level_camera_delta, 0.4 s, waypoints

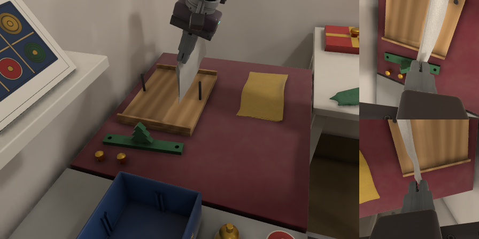R 52 320 797, -16 99 5, -93 -16 32, 3. L -9 321 613, -32 94 10, 89 33 -31, 2. Base. Camera 533, -4 64 76, 100 6 0

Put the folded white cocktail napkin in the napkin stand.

R387551540507500518502 L387552538509500525498 B500500500
